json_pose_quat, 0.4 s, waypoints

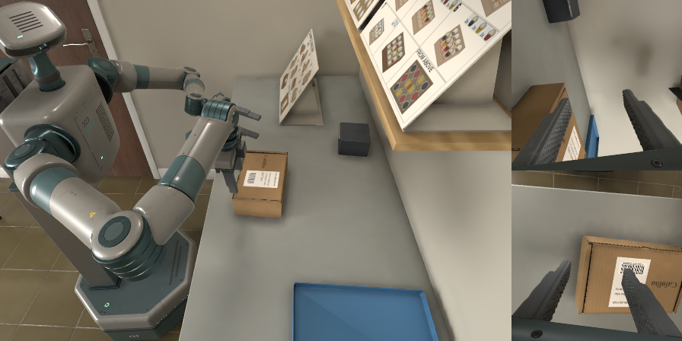R 557 -171 178, 5 21 -98, 18 96 21, 70. L 624 100 163, 88 -45 -13, 13 -4 99, 70. Base. Camera 629 -848 845, -1 73 -69, 100 -3 -5
{"right": {"position": [0.557, -0.171, 0.178], "rotation": [0.013, 0.092, 0.990, 0.105], "gripper": 0.070}, "left": {"position": [0.624, 0.100, 0.163], "rotation": [0.565, 0.636, 0.403, 0.336], "gripper": 0.070}, "base": [0.000, 0.000, 0.000]}

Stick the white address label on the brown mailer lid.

{"right": {"position": [0.557, -0.177, 0.182], "rotation": [0.009, 0.087, 0.991, 0.102]}, "left": {"position": [0.625, 0.100, 0.163], "rotation": [0.565, 0.635, 0.405, 0.338]}, "base": [0.000, 0.000, -0.001]}
